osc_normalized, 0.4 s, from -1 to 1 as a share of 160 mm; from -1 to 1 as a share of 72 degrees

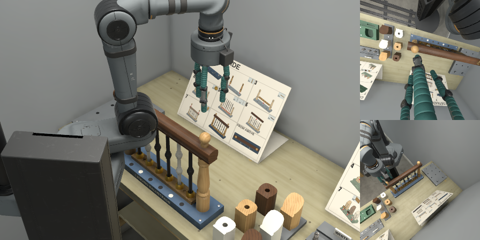R 195 -337 1294, 1 0 -100, -28 96 0, 64. Base. Camera -885 -385 2083, 78 9 -63, 11 -99 -1

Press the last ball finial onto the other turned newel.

done
